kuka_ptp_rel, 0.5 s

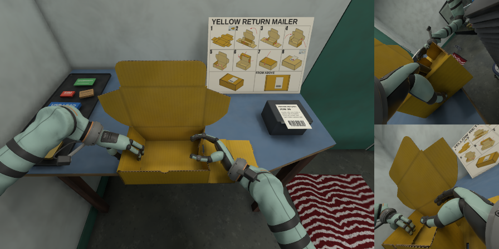R joints 14 15 -16 113 87 -35 36, 473 -18 875, 2 100 -1, 99 -2 12, 46, tips 22 13 105, 18 71 105, 7 72 105. L joints 40 55 -23 106 123 -83 -26, 468 169 834, 2 -21 -98, -5 98 -21, 30, tips 13 -20 104, 18 -62 105, 4 -63 105. Torso joints 172. Base. Head 0 35. Camera 191 2 1286, 67 0 -74, 0 -100 0

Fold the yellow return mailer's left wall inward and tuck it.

R: GRIP(50.1)
L: PTP_REL {A1 -1.06, A2 0.77, A3 0.76, A4 -0.36, A5 1.00, A6 -0.28, A7 -1.39}
L: GRIP(2.8)
L: SET_thumb({thumb_x 0.5, thumb_y -9.2, thumb_z -1.4})
L: SET_index({index_x 0.1, index_y 9.8, index_z -1.8})
L: SET_middle({middle_x 0.0, middle_y 7.3, middle_z -0.6})
